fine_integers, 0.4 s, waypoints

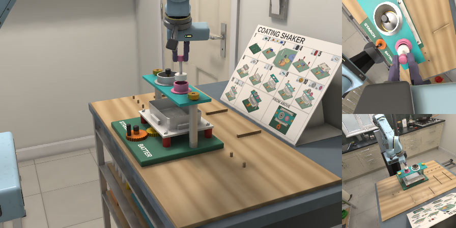R 612 20 1120, 10 28 -96, 94 -34 0, 16. Camera 201 -891 1367, 36 85 -38, 92 -40 -2
61192,2036,111959,-24119,-16961,-3586,1615

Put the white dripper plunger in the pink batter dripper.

61197,2073,109663,-24130,-16959,-3537,0
